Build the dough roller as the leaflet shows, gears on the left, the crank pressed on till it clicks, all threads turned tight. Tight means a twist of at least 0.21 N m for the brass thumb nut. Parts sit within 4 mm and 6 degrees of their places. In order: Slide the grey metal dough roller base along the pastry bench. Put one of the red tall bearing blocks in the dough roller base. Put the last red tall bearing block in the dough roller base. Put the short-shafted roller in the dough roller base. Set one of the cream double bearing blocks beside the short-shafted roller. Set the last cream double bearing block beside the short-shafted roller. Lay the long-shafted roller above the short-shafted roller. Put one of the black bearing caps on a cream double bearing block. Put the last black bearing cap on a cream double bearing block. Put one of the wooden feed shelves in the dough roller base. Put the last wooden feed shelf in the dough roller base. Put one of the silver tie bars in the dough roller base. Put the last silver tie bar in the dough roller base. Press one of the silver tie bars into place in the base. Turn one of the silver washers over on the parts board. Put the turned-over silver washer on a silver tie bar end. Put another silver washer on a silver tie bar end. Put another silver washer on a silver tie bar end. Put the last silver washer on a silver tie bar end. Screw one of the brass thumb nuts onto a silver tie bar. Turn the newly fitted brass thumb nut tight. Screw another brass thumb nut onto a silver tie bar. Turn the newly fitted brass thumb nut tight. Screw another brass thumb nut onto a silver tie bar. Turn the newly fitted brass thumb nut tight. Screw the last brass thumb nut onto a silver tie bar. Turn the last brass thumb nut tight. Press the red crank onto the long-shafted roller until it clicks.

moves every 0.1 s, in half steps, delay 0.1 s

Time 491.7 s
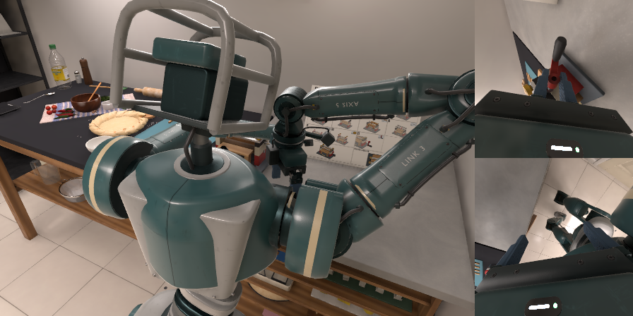C532 R529617394500600500521500402110e595547362 L537651508489563577468571437021e469604459

L486500508
L487498507
hold
L497500501
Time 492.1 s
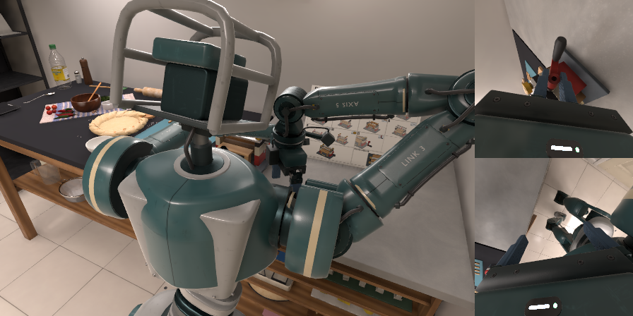C532 R529617394500600500521500402110e595547362 L534651510489563577468571437021e467604460

hold
hold
L496500503
L490500506
L487500507
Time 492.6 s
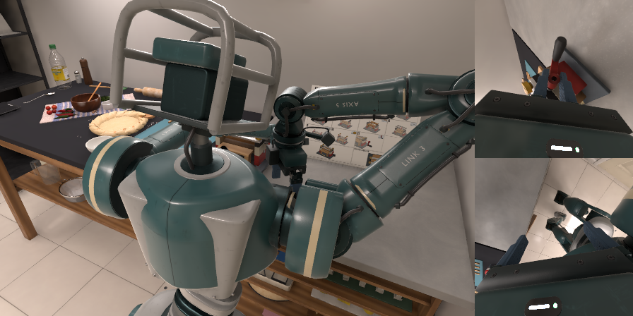C532 R529617394500600500521500402110e595547362 L533651510489563577468571437021e466604460

L487500507
L490500506
L491502509
L487502511
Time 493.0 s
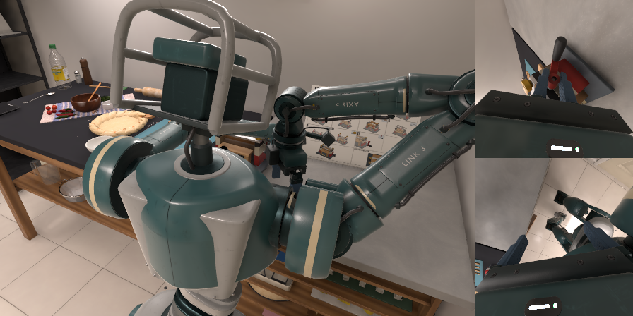C532 R529617394500600500521500402110e595547362 L531651511489563577468571437021e464604461

L483504514
L480504516
L479506518
L478506520
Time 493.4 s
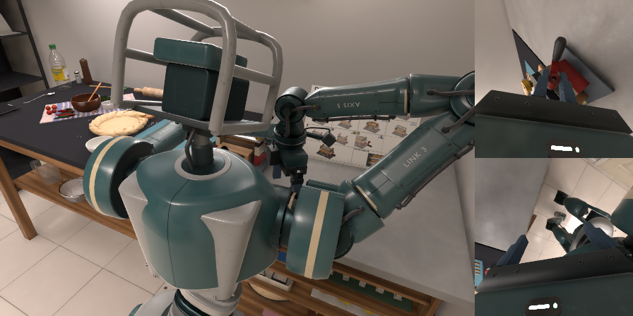C532 R529617394500600500521500402110e595547362 L531651511491563577467571437021e463604462

hold
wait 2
L483504514
L488502509
L495502504
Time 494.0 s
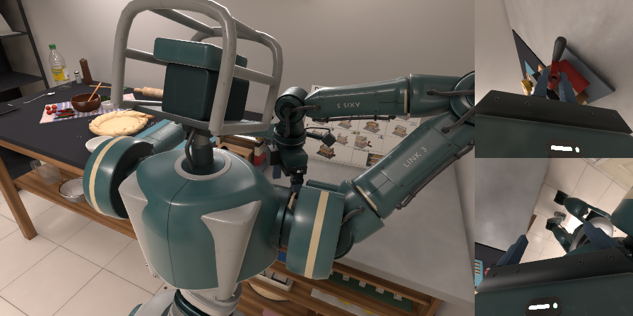C532 R529617394500600500521500402110e595547362 L531651511491563577467571437021e462604462

L500500500
L505498496
L508498493
L508498493
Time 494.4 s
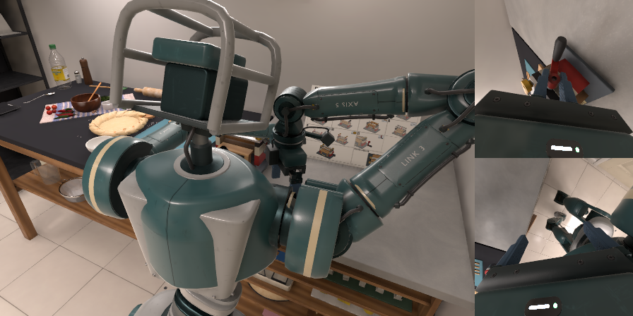C532 R528617394500600500521500402110e594547362 L531651511489563577468571437021e464604461

hold
hold
hold
hold
L496498503
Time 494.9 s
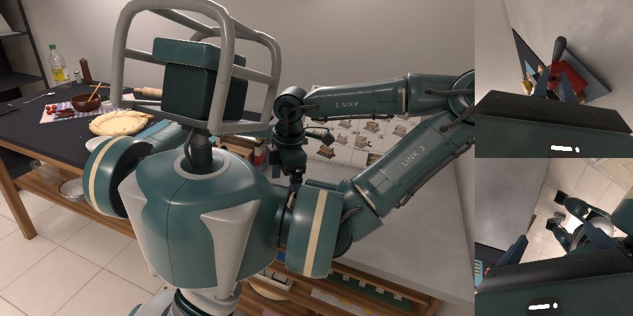C532 R529617394500600500521500402110e595547362 L533651510489563577468571437021e465604461

L493500505
L489500508
L489502508
L492502507
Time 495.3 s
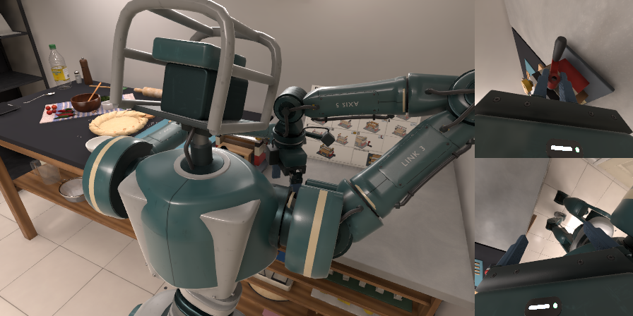C532 R529617394500600500521500402110e595547362 L531651511489563577468571437021e464604461

L488502509
L484504512
L481504515
L479506518
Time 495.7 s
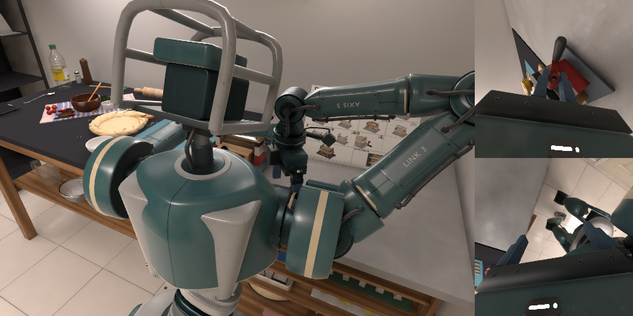C532 R529617394500600500521500402110e595547362 L531651511490563577468571437021e463604462

L476506519
L475506521
hold
hold
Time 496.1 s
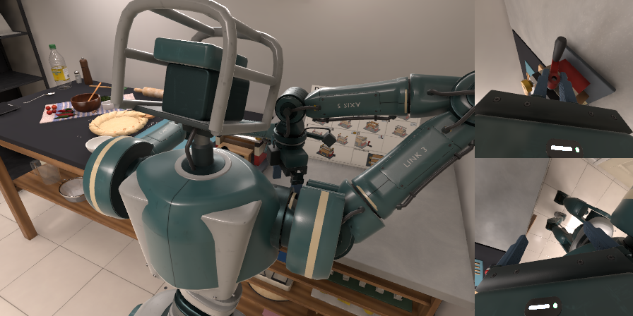C532 R529617394500600500521500402110e595547362 L531651511491564577467571438021e462604462

L481504515
L488502509
L493502505
L500500500
L505498496
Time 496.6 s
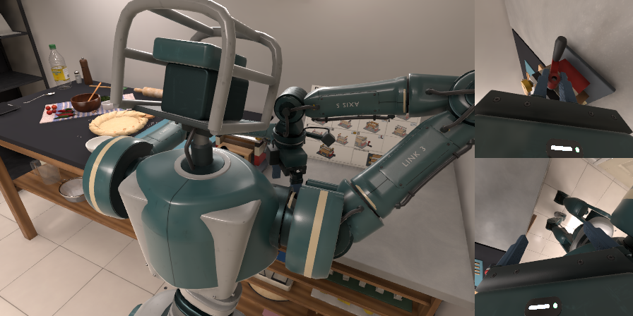C532 R529617394500600500521500402110e594547362 L531651511490563577468571437021e463604462

L508498493
L508498493
hold
L501498498
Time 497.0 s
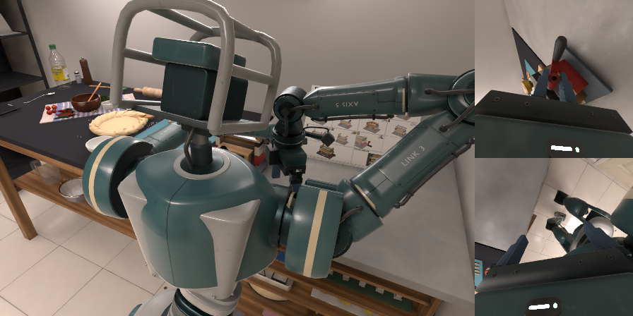C532 R529617394500600500521500402110e594547362 L532651510488563577468571437021e465604461

hold
hold
L496498503
L490500506
L487500507
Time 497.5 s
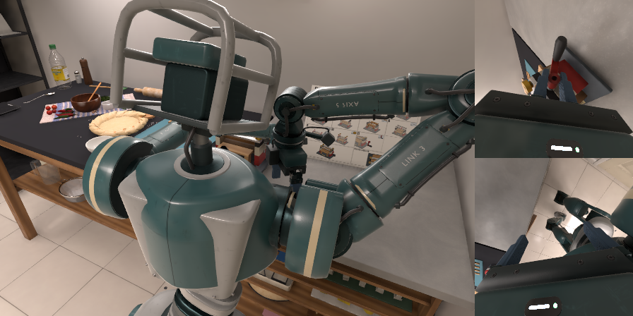C532 R529617394500600500521500402110e595547362 L532651510489563577468571437021e465604461

L489502508
L491502509
L487504511
L483504514
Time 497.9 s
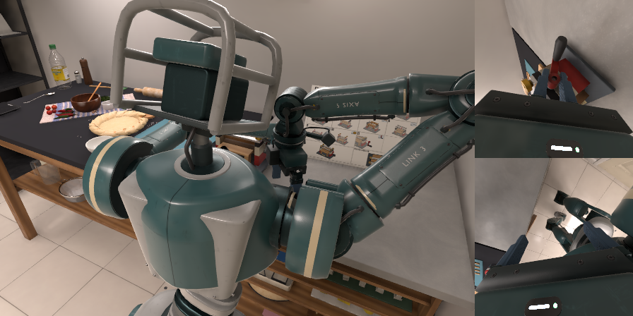C532 R529617394500600500521500402110e595547362 L531651511490563577468571437021e463604461

L480506516
L476506519
L472508521
hold
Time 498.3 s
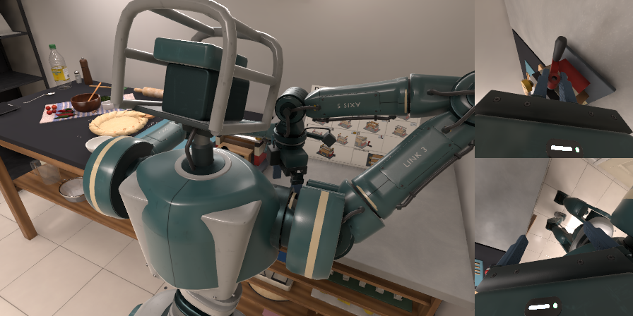C532 R529617394500600500521500402110e595547362 L531651511491563577467571437021e462604462

hold
hold
L480506516
L487504511
L493502505
